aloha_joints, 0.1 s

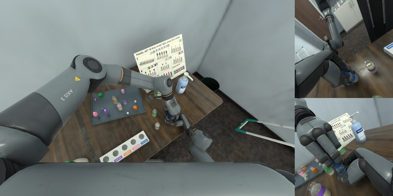R joints -24 26 -24 88 -35 22 118, 410 -139 39, 24 89 -40, 97 -26 0, 21, tips 17 25 124, 25 64 126, 6 63 125, -14 43 57. L joints 81 12 -115 60 -30 52 69, 405 -131 92, 2 1 -100, 78 62 2, 11, tips 18 -29 123, 24 -53 124, 6 -60 124, -14 -43 56. Torso joints 736. Base. Head 0 57. Camera 120 0 727, 55 0 -84, 0 -100 0
[1.413, 0.202, -2.015, 1.056, -0.522, 0.899, 1.212, 0.12, 0.018, -0.029, 0.123, 0.024, -0.053, 0.124, 0.006, -0.060, 0.124, -0.014, -0.043, 0.056, -0.422, 0.445, -0.425, 1.529, -0.608, 0.393, 2.052, 0.22, 0.017, 0.025, 0.124, 0.025, 0.064, 0.126, 0.006, 0.063, 0.125, -0.014, 0.043, 0.057, 0.736, 0.000, 0.000, 0.000, -0.002, 0.994]

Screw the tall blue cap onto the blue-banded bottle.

[1.412, 0.082, -2.032, 0.864, -0.542, 1.130, 0.997, 0.00, 0.020, -0.054, 0.113, 0.023, -0.041, 0.118, 0.006, -0.045, 0.117, -0.013, -0.043, 0.056, -0.422, 0.443, -0.425, 1.526, -0.609, 0.398, 2.046, 0.07, 0.021, 0.064, 0.108, 0.023, 0.039, 0.117, 0.006, 0.044, 0.116, -0.013, 0.043, 0.057, 0.736, 0.000, 0.000, 0.000, -0.002, 0.993]
